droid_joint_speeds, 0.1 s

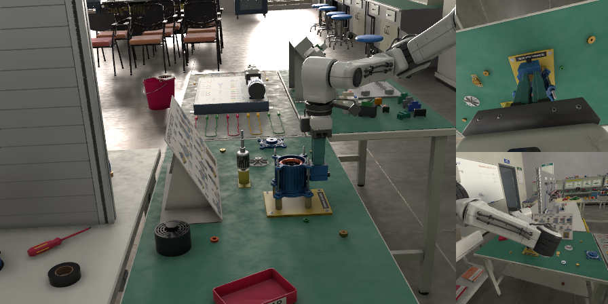R joints 84 64 -108 132 59 -95 51, 684 -129 865, 1 0 -100, 1 100 0, 10. Torso joints 450. Base. Camera 918 1109 1369, 0 -93 -36, -100 2 -5

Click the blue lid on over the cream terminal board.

[0.00, 0.04, 0.09, 0.08, 0.08, -0.07, 0.04, 0.89, 0.000, 0.000, 0.000, 0.00]
